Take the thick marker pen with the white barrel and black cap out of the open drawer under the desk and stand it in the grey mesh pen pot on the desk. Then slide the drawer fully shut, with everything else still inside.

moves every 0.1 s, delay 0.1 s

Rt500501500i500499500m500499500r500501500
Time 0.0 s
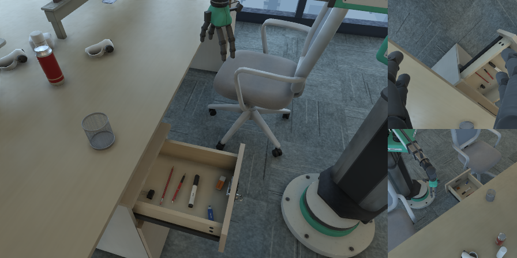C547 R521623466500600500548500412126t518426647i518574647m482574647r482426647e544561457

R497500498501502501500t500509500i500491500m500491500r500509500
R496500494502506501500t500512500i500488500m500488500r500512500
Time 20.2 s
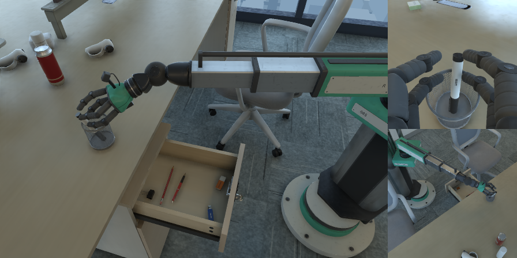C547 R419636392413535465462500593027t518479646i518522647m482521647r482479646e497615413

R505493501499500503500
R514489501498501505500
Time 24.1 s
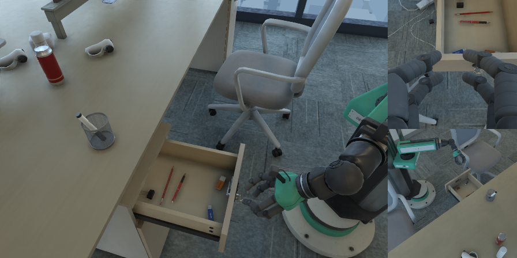C547 R540668339434572519528500596027t518479646i518522647m482522647r482478646e600624344

R500527500e498521500
R500525500e499521500
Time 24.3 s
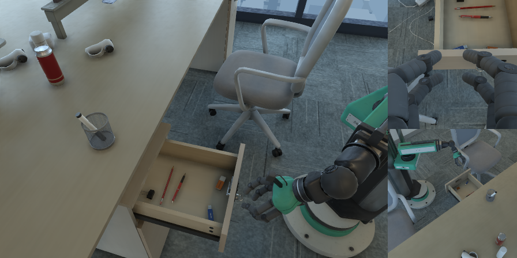C547 R540674339435573519528500596027t518479646i518522647m482522647r482478646e599629344

R500526500e499521500
R500525500e499521500
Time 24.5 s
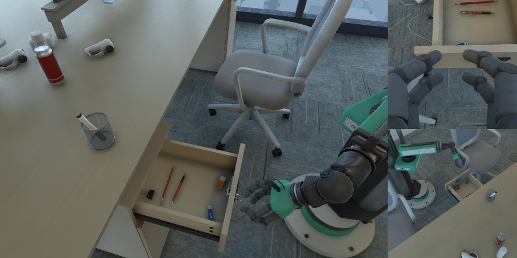C547 R540679339435573519528500596027t518479646i518522647m482522647r482478646e599634344

R500525500e499521500
R500526500e499521500
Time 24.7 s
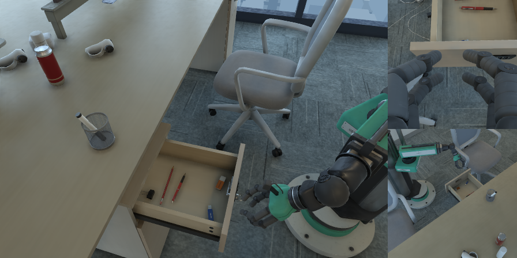C547 R540684339435573519528500596027t518479646i518522647m482522647r482478646e599639344

R500525500e499521499
R500525500e499521499
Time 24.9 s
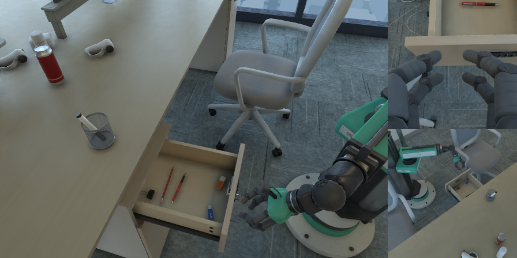C547 R540689339435573519528500596027t518479646i518522647m482522647r482478646e599644344

R500525500e499521499
R500524500e499521499
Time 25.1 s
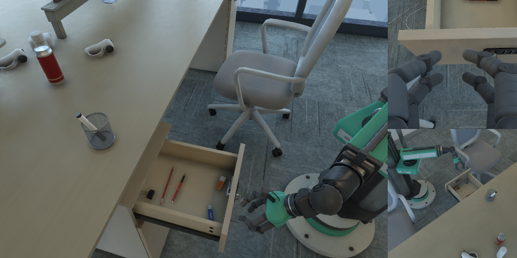C547 R540694339435573519528500596027t518479646i518522647m482522647r482478646e599649344

R500521500e501521499
R500515500e502517499
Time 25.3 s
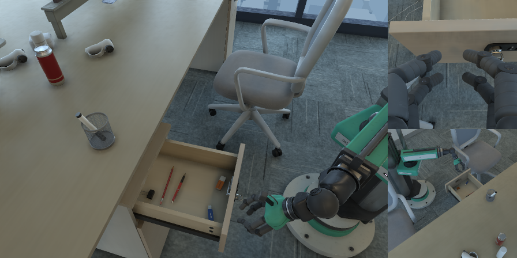C547 R540699339434573519528500596027t518479646i518522647m482522647r482478646e599654344

R500508500e501508499
Re499501499
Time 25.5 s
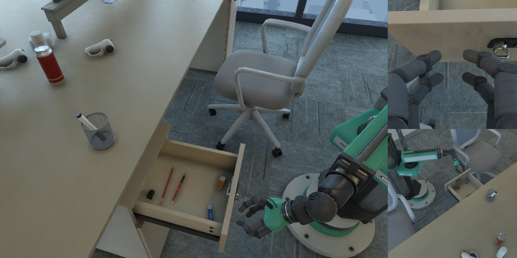C547 R540702339433572519528500596027t518479646i518522647m482522647r482478646e600658344

hold
hold
hold
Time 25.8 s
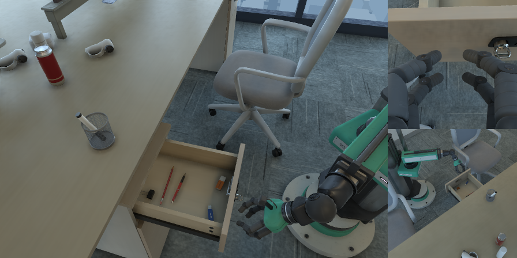C547 R540703339433572519528500596027t518479646i518522647m482522647r482478646e600659344

R494499501
R488499503
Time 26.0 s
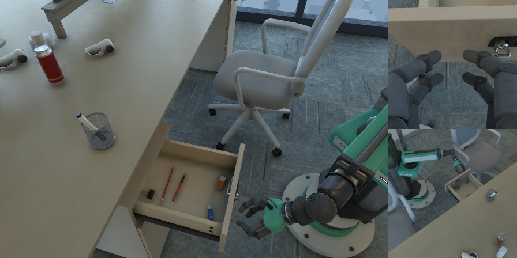C547 R540703339433572520528500596027t518479646i518522647m482522647r482478646e600659344

R484500504
R481500505
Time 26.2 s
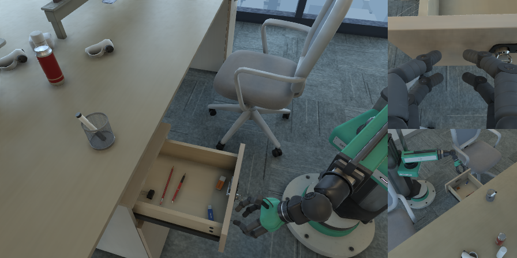C547 R537703340433572520528500596027t518479646i518522647m482522647r482478646e598659344

R475499506
R470499508500500500500
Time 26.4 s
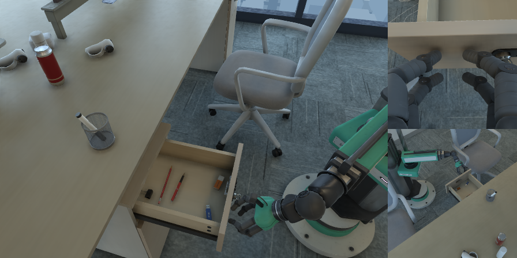C547 R532703341433572520528500596027t518479646i518522646m482522647r482478646e594659345

R465500510
R461500510500500500500
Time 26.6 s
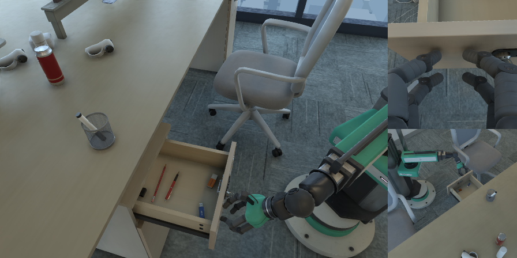C547 R526702343434572520528500596027t518479646i518521646m482522647r482478646e588658346

R458500511t500499501
R456500512i500501501
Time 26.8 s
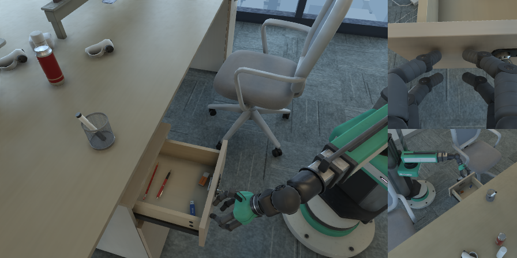C547 R517703346434572520528500596027t518479646i518521646m482522647r482478646e581658347

R454500512
R454500512i500502501
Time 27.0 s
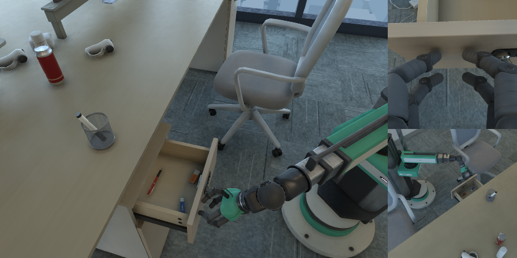C547 R508703349434572520528500596026t518478647i518521646m482522647r482478646e572658349

R455500512
R455500512
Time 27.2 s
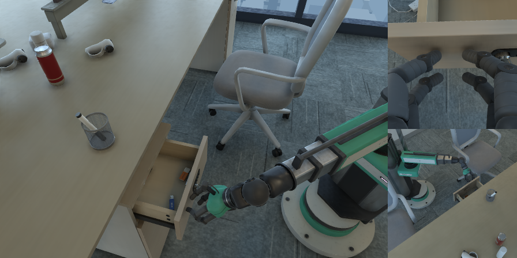C547 R498703351434572520528500596026t518478647i518521646m482522647r482478646e563658350

R454500512
R455500512i500503501
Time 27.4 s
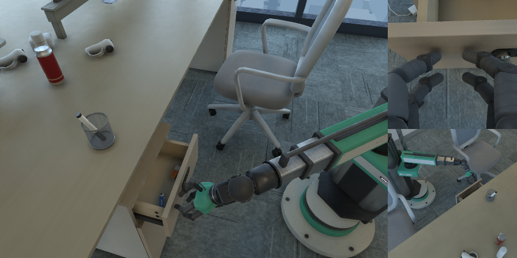C547 R488703354433572520528500596027t518478647i518521646m482522647r482478646e554658352

R459500511
R462500510
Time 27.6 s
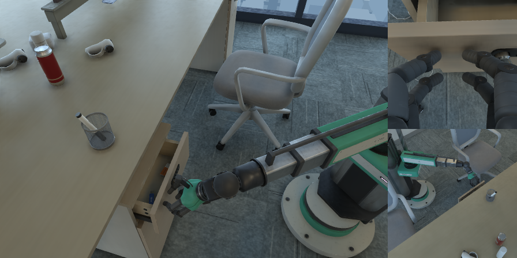C547 R479703357434572520528500596027t518478647i518521646m482522647r482478646e545658354

R469500508
R476500506
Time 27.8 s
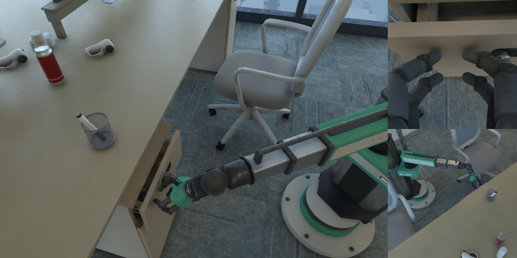C547 R471703359434572520528500596027t518478647i518521647m482522647r482478646e537658356

R482500505i500503501
R486500504
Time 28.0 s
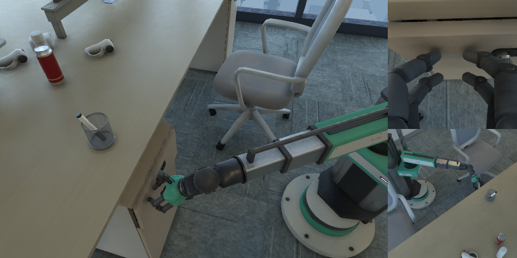C547 R466703361434572520528500596028t518478647i518522647m482522647r482478646e532658357

R491500502i500500499
R495500501i500498499
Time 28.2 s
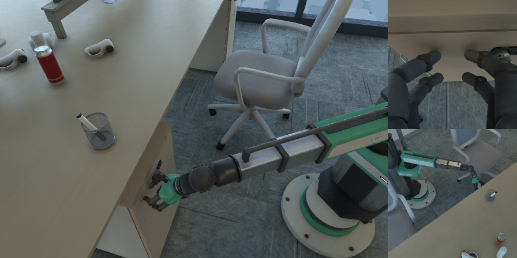C547 R464703361434572520528500596030t518478647i518524647m482522647r482478646e529658358

R497500501
hold
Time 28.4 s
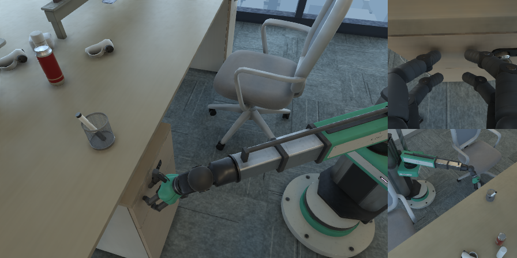C547 R463703362434572520528500596030t518478647i518524647m482522647r482478646e528658358

Rt500501499i500497500
R497500500
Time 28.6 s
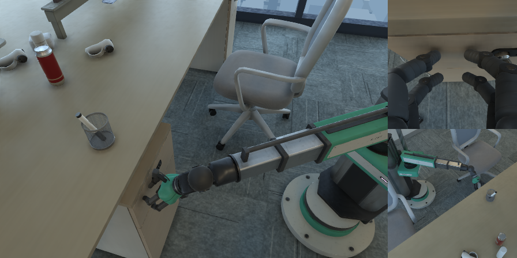C547 R464703362434572520528500596030t518477647i518524647m482522647r482478646e528658358

Rt501501499
R498500499i500497500
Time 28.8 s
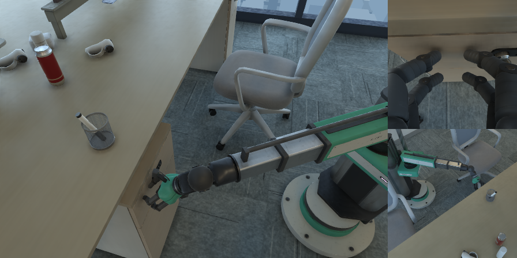C547 R463703362434572520529500596029t518478646i518523646m482522647r482478646e528658358

R504500498
R511500496t500499501
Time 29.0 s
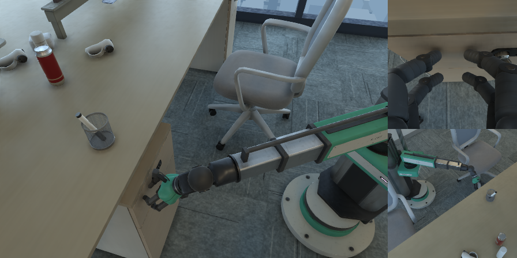C547 R464703362434572520529500596028t519479646i518522647m482522647r482478646e528658358

R522500494i500499500
R530500492t499495500i500506500m500505500r500495500
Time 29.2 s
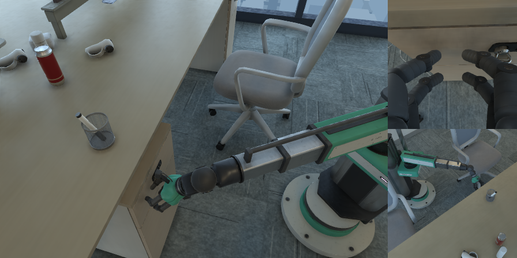C547 R467703360434572520528500596027t519478646i518521646m482522647r482478646e530658357

R535500491t500487500i500515500m500513500r500487500
R536500491t500480500i500522500m500521500r500479500
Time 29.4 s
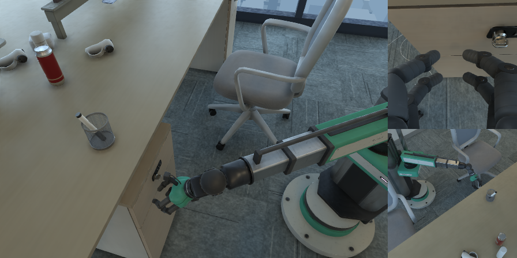C547 R474702358433572520528500596033t518475647i518524647m482524647r482476646e536658356

R532500492t500482500i500520500m500519500r500481500
R525501494r500487500
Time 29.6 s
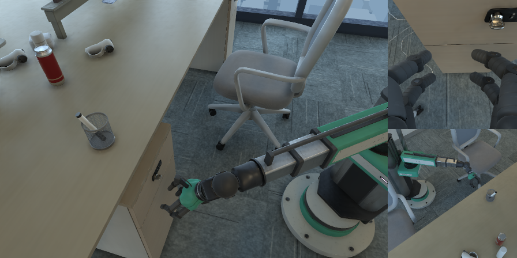C547 R482702356433572520528500596060t519461647i518537647m482537647r482463647e544658354

R517501495
R510500497
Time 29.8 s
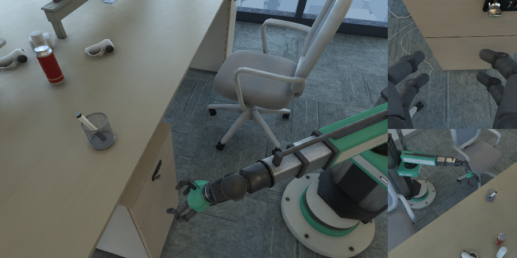C547 R487702355433572520528500596074t518455647i518545647m482545647r482455647e550658353

R505500498
hold
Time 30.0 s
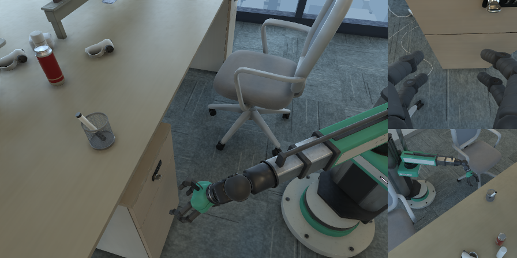C547 R489702354433572520528500596075t518454647i518546647m482545647r482454647e552658353

hold
hold
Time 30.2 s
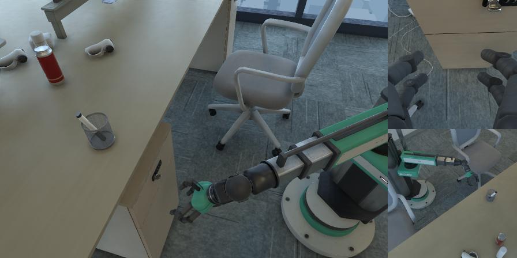C547 R489702354433572520528500596075t518454647i518546647m482546647r482454647e553658352

hold
hold
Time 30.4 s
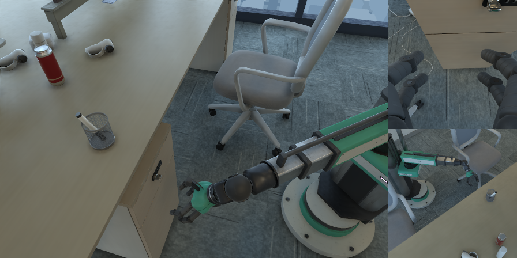C547 R489702354433572520528500596075t518454647i518546647m482546647r482454647e552658352

hold
hold
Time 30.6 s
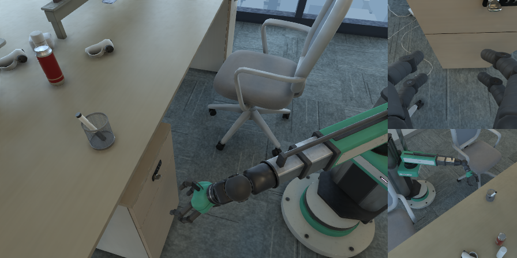C547 R489702354433572520528500596075t518454647i518546647m482546647r482454647e552658352

hold
hold
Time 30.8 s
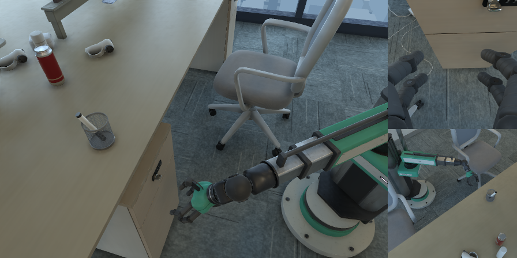C547 R489702354433572520528500596075t518454647i518546647m482546647r482454647e552658352

done
